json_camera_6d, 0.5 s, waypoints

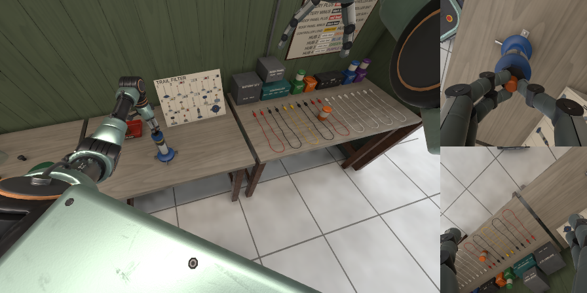R 229 -250 419, 0 59 81, -93 -30 22, 126, tips 0 -75 146, 12 74 147, -12 74 147. L -327 -89 834, 4 61 79, -63 -60 49, 4, tips 0 12 145, 12 -11 146, -12 -9 146. Base. Camera 865, 0 -58 -81
{"right": {"position": [0.229, -0.250, 0.419], "rotation": [-0.366, 0.754, -0.545, -0.931, -0.296, 0.215], "gripper": 0.126, "thumb": [0.000, -0.075, 0.146], "index": [0.012, 0.074, 0.147], "middle": [-0.012, 0.074, 0.147]}, "left": {"position": [-0.327, -0.089, 0.834], "rotation": [-0.775, 0.516, -0.365, -0.631, -0.598, 0.495], "gripper": 0.004, "thumb": [0.000, 0.012, 0.145], "index": [0.012, -0.011, 0.146], "middle": [-0.012, -0.009, 0.146]}, "base": [0.000, 0.000, 0.000]}

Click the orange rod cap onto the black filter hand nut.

{"right": {"position": [0.229, -0.250, 0.419], "rotation": [-0.366, 0.754, -0.545, -0.930, -0.297, 0.215], "gripper": 0.126, "thumb": [0.000, -0.075, 0.146], "index": [0.012, 0.074, 0.147], "middle": [-0.012, 0.074, 0.147]}, "left": {"position": [-0.326, -0.089, 0.835], "rotation": [-0.775, 0.517, -0.364, -0.631, -0.597, 0.495], "gripper": 0.035, "thumb": [0.000, 0.028, 0.145], "index": [0.012, -0.029, 0.146], "middle": [-0.012, -0.029, 0.146]}, "base": [0.000, 0.000, 0.000]}
